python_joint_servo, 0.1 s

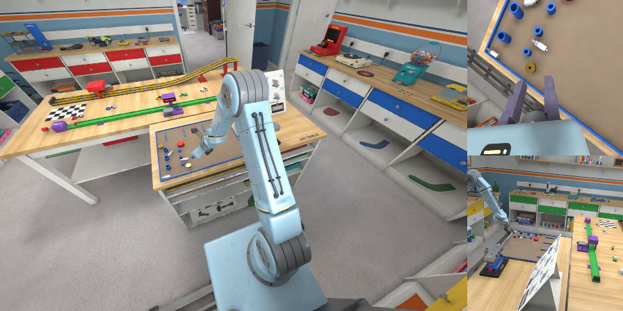R joints 1 40 8 113 -84 -28 -114, 600 138 91, 37 51 -78, 69 -71 -13, 31. Torso joints 470. Base. Camera 13 157 695, 62 -24 -75, -35 -93 0
arm.servo_j([0.013, 0.691, 0.132, 1.977, -1.463, -0.481, -1.992])
arm.gripper.move(0.031)
torso.move(0.470)
base.move(0.000, 0.000, 0.000)

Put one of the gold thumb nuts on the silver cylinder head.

arm.servo_j([-0.045, 0.763, 0.074, 1.983, -1.158, -0.661, -2.347])
